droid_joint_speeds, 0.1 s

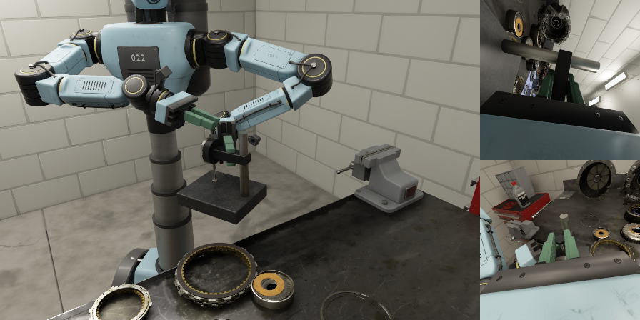R joints 80 -5 -91 89 -144 21 -134, 382 317 275, 18 95 -26, 98 -19 0, 17. L joints 65 75 -113 139 140 94 22, 401 366 201, 94 34 -1, 2 -1 100, 24. Torso joints 397. Camera 1130 557 536, -89 -21 -42, -22 98 -2

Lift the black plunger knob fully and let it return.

[0.04, 0.01, 0.01, 0.02, 0.04, 0.02, 0.01, 0.87, 0.00, 0.00, 0.00, 0.00, 0.00, 0.00, 0.00, 1.00, 0.000]
